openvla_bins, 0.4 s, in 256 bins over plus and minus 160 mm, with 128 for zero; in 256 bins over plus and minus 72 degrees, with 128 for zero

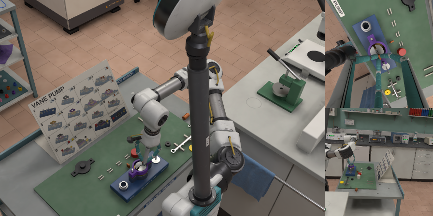R -72 216 1545, -16 67 73, 14 -72 69, 5, tips 0 -8 199, 9 5 200, -7 3 199. Camera 1375, 5 -70 -72

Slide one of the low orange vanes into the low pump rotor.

128 128 129 128 128 128 0 128 128 128 129 127 128 128 128 128
